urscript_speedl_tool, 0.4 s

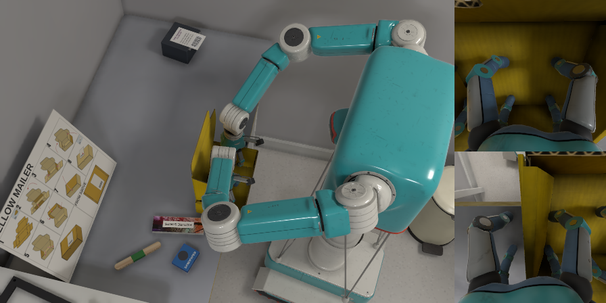R 41 1462 869, 0 100 0, -85 -1 -53, 74, tips 0 -44 123, 44 0 123, 0 44 123, -43 0 123. L 9 1468 732, 0 100 0, 52 0 -85, 87, tips 0 50 123, 50 0 123, 0 -50 123, -50 0 123. Base. Camera 2283, 1 86 51, 100 -2 0

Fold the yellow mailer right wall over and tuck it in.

speedl(in_tool([0.000, 0.000, 0.000, 0.00, 0.00, 0.00]), a=5) # right
rq_move(115) # right
set_thumb([0.000, 0.015, 0.000]) # right
set_index([0.007, 0.000, 0.000]) # right
set_middle([0.000, 0.004, -0.001]) # right
set_ring([0.012, 0.000, 0.000]) # right
speedl(in_tool([0.000, 0.000, 0.000, 0.00, 0.00, 0.00]), a=5) # left
rq_move(80) # left
set_thumb([0.000, 0.000, 0.000]) # left
set_index([0.000, 0.000, 0.000]) # left
set_middle([0.000, -0.004, 0.000]) # left
set_ring([0.000, 0.000, 0.000]) # left
set_base([0.000, 0.000, 0.000])
